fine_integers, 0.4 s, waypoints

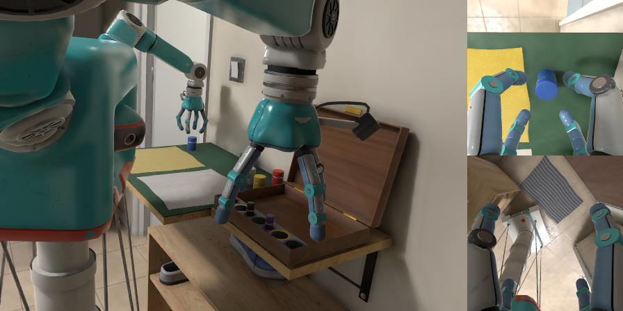R 342 -332 240, -1 -1 -100, -90 -43 1, 126, tips 0 -73 123, 72 0 123, 0 72 123, -72 0 123. L 269 714 81, -2 0 -100, 33 94 0, 60, tips 0 37 123, 37 0 123, 0 -37 123, -36 0 123. Base. Camera 226 -760 427, 14 95 -29, 99 -12 8
34205,-33193,23966,26526,-16654,-39,12610,0,-7255,12322,7238,0,12328,0,7237,12328,-7239,0,12328,26944,71359,8125,-5187,-30800,-6,5990,0,3676,12320,3708,0,12340,0,-3655,12321,-3644,0,12343,0,0,0

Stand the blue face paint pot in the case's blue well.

34222,-33241,23927,26492,-16749,-129,12610,0,-7253,12323,7235,0,12329,0,7235,12329,-7235,0,12329,27195,71097,7196,-5178,-30799,-48,4424,0,2476,12320,2508,0,12340,0,-2455,12321,-2444,0,12343,2,1,2
